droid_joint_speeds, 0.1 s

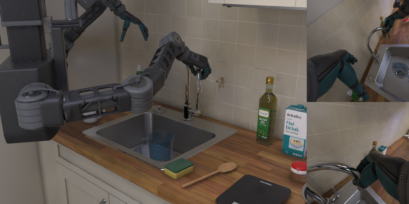R joints 91 -2 -70 65 -133 74 -83, 667 165 1197, 19 54 -82, 94 -34 0, 16, tips 15 30 124, 21 59 125, 4 64 125, -12 58 121. L joints 9 97 34 108 98 -94 22, 413 448 1312, 0 0 -100, -100 0 0, 96, tips 15 12 123, 21 -106 124, 4 -106 125, -13 -107 122. Torso joints 509. Camera 259 -1373 1617, 12 94 -33, 99 -14 -2

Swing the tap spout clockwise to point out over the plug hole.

[-0.01, 0.08, -0.04, 0.37, -0.08, 0.24, 0.32, 0.99, 0.000, 0.000, 0.000, 0.000, 0.000, 0.000, 0.000, 0.000, 0.000, -0.004, 0.010, 0.008, 0.00, 0.00, 0.00, 0.00, 0.00, 0.00, 0.00, 0.00, 0.000, 0.000, 0.000, 0.000, 0.000, 0.000, 0.000, 0.000, 0.000, 0.000, 0.000, 0.000, 0.000]
